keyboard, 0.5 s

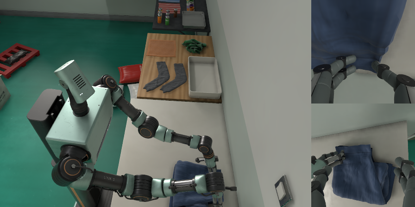R 311 1123 448, 28 93 23, -9 27 -96, 125, tips 0 -72 146, 12 70 146, -12 70 147. L 357 1279 617, 36 90 -24, 23 16 96, 30, tips 0 26 146, 12 -22 147, -12 -22 147. Base. Camera 1336, 1 74 67, 100 -1 0

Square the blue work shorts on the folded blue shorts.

L> a5 r31 w3 k1 e1 j1 z79 thumb 0 25 0 index 0 -28 0 middle 0 -31 0
